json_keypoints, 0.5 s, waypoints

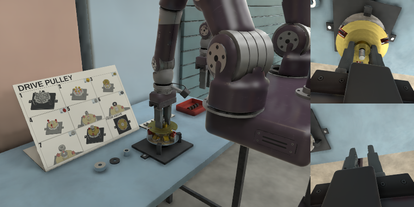R 373 -204 1036, 0 1 -100, 1 -100 -1, 25. L 387 47 943, -1 0 -100, 0 -100 0, 34. Base. Camera -162 676 1344, 64 -68 -36, -73 -68 0
{"right": {"points": [372.7, -205.1, 1156.0, 372.9, -182.0, 1036.1, 373.5, -226.7, 1035.9]}, "left": {"points": [387.9, 47.6, 1063.3, 387.1, 20.5, 943.4, 386.9, 74.0, 943.2]}, "base": [0.0, 0.0, 0.000]}

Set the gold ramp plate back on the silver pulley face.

{"right": {"points": [372.6, -205.2, 1156.0, 372.9, -182.1, 1036.1, 373.4, -226.7, 1035.8]}, "left": {"points": [388.0, 47.7, 1057.7, 387.3, 37.4, 937.8, 387.1, 57.8, 937.7]}, "base": [0.1, 0.4, 0.001]}
